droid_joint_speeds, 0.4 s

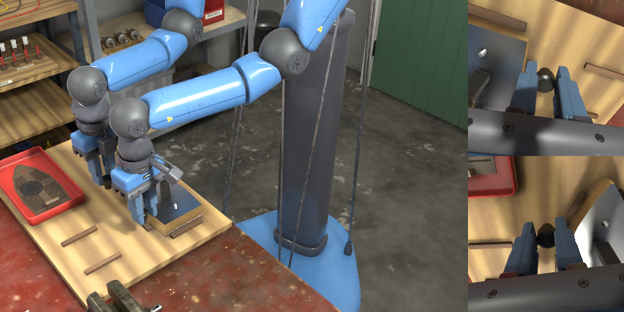R joints -2 9 89 0 -97 -79, 493 -200 874, 1 0 -100, -99 16 -1, 24. L joints -30 29 57 0 -87 -69, 538 -46 873, 0 0 -100, 99 -16 0, 23. Torso joints 784. Base. Camera 1129 570 1623, -67 -45 -59, -55 84 -1

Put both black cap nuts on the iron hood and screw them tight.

[-0.14, -0.32, 0.47, -0.01, -0.17, -1.05, 0.85, -0.09, -0.48, 0.84, -0.01, -0.36, 1.27, 0.85, 0.000, 0.000, 0.000, 0.000]
